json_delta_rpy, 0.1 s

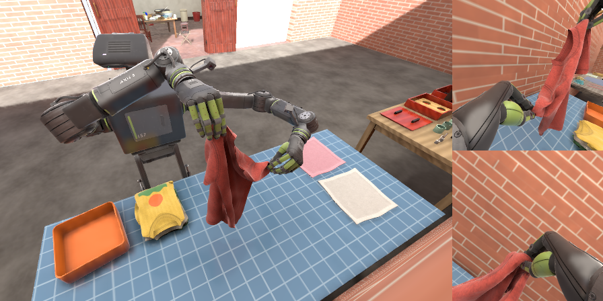R 520 131 1314, 57 10 -82, 81 13 58, 0, tips 15 39 125, 22 50 126, 5 47 126, -13 47 122, -27 49 109. L 507 326 1092, -9 -78 -61, -90 33 -29, 0, tips 14 -38 126, 21 -52 126, 4 -52 126, -12 -47 122, -27 -49 109. Base. Camera 872 -21 1607, -66 32 -68, 43 90 0

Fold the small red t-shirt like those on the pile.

{"left": {"position": {"x": 0.0, "y": -5.0, "z": -6.8}, "rotation": {"roll": -1.1, "pitch": 1.5, "yaw": -0.3}}}
